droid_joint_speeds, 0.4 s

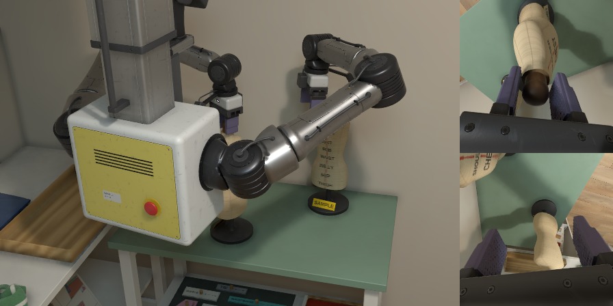R joints 119 39 -112 94 117 -83 -76, 539 -199 409, -6 8 -99, -81 -59 0, 86. L joints 115 18 -103 115 110 -76 63, 392 3 368, 0 1 -100, 48 88 0, 39. Torso joints 442. Base. Camera -1025 -772 1126, 78 42 -46, 46 -89 -4

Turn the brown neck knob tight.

[0.00, 0.00, 0.00, 0.00, 0.00, 0.00, 0.00, 0.09, 0.26, -0.08, -0.28, 0.00, 0.19, 0.27, 2.12, 0.59, -0.001, 0.000, 0.000, 0.000]
